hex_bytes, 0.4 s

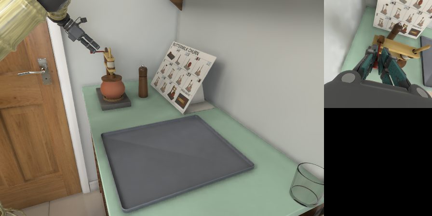R -362 239 1156, 63 73 26, 38 0 -93, 14. Base. Camera 521, 1 46 89, 100 -3 0

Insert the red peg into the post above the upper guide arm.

8757FE8727F48127F5FFE800800800
